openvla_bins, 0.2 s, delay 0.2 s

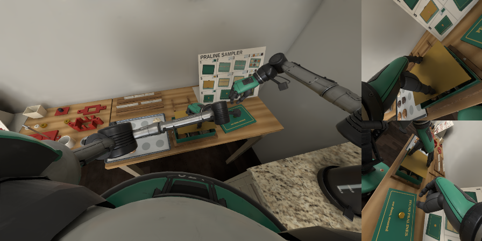R 280 -95 619, 1 56 83, -100 4 -2, 4, tips 15 34 125, 16 61 126, 6 44 74, -10 40 66, -21 39 59. L 67 -3 598, -27 56 78, 21 83 -52, 96, tips 27 -3 127, 32 -115 120, 18 -115 125, -10 -40 66, -22 -39 60. Base. Head 8 56. Camera 610, 0 -56 -83

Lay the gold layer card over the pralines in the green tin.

128 128 128 128 128 128 11 128 128 128 128 128 128 128 128 128 128 128 128 128 128 128 127 135 136 128 127 125 255 128 128 128 128 128 128 128 128 128 128 128 128 128 128 128 128 128 128 128 128
